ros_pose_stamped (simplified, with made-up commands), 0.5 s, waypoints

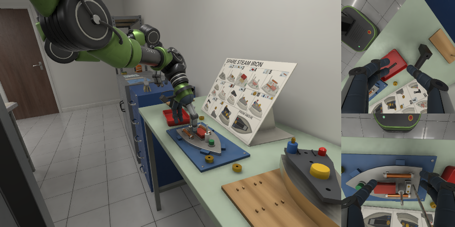R 489 9 71, 6 1 -100, -12 99 1, 92, tips 0 -55 146, 12 54 147, -12 54 147. L 513 318 175, 0 0 -100, 78 62 0, 36, tips 0 27 145, 12 -26 146, -12 -26 147. Base. Camera 235 -558 344, 31 89 -35, 93 -35 -8
right_pose: {position: {x: 0.4895, y: 0.0095, z: 0.0711}, orientation: {x: -0.058, y: 0.998, z: 0.005, w: 0.028}}
right_gripper: {position: 0.0918}
right_thumb: {thumb_x: 0.0000, thumb_y: -0.0550, thumb_z: 0.1455}
right_index: {index_x: 0.0115, index_y: 0.0535, index_z: 0.1467}
right_middle: {middle_x: -0.0115, middle_y: 0.0543, middle_z: 0.1467}
left_pose: {position: {x: 0.5132, y: 0.3180, z: 0.1748}, orientation: {x: 0.436, y: 0.900, z: 0.000, w: 0.002}}
left_gripper: {position: 0.0359}
left_thumb: {thumb_x: 0.0000, thumb_y: 0.0270, thumb_z: 0.1453}
left_index: {index_x: 0.0115, index_y: -0.0259, index_z: 0.1465}
left_middle: {middle_x: -0.0115, middle_y: -0.0260, middle_z: 0.1465}
base: {forward: 0.0000, left: 0.0000, turn_left: 0.000}

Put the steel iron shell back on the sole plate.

right_pose: {position: {x: 0.5027, y: -0.0243, z: 0.1476}, orientation: {x: -0.137, y: 0.989, z: 0.023, w: 0.046}}
right_gripper: {position: 0.1261}
right_thumb: {thumb_x: 0.0000, thumb_y: -0.0720, thumb_z: 0.1455}
right_index: {index_x: 0.0115, index_y: 0.0709, index_z: 0.1468}
right_middle: {middle_x: -0.0115, middle_y: 0.0713, middle_z: 0.1467}
left_pose: {position: {x: 0.5130, y: 0.3180, z: 0.1748}, orientation: {x: 0.436, y: 0.900, z: 0.000, w: 0.002}}
left_thumb: {thumb_x: 0.0000, thumb_y: 0.0271, thumb_z: 0.1452}
left_index: {index_x: 0.0115, index_y: -0.0250, index_z: 0.1461}
left_middle: {middle_x: -0.0115, middle_y: -0.0258, middle_z: 0.1473}
